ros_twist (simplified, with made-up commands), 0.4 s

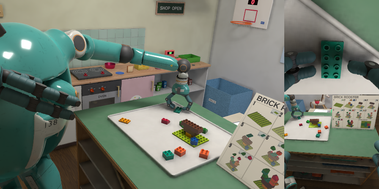R 338 -285 412, 48 75 -46, 85 -53 2, 126, tips 0 -75 146, 12 74 147, -12 74 147. L 442 614 15, 1 0 -100, 99 -10 1, 43, tips 0 31 129, 12 -30 131, -12 -29 131. Base. Camera 614 -641 591, -27 89 -38, 95 31 6

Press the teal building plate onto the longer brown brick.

right_twist: {linear: {x: 0.000, y: 0.000, z: 0.000}, angular: {x: 0.00, y: 0.00, z: 0.00}}
right_gripper: {position: 0.126}
right_thumb: {thumb_x: 0.000, thumb_y: 0.000, thumb_z: 0.000}
right_index: {index_x: 0.000, index_y: 0.000, index_z: 0.000}
right_middle: {middle_x: 0.000, middle_y: 0.000, middle_z: 0.000}
left_twist: {linear: {x: 0.000, y: -0.001, z: -0.019}, angular: {x: 0.00, y: 0.01, z: -0.02}}
left_gripper: {position: 0.042}
left_thumb: {thumb_x: 0.000, thumb_y: 0.000, thumb_z: 0.000}
left_index: {index_x: 0.000, index_y: 0.000, index_z: 0.000}
left_middle: {middle_x: 0.000, middle_y: 0.000, middle_z: 0.000}
cmd_vel: {linear: {x: 0.000, y: 0.000}, angular: {z: 0.000}}
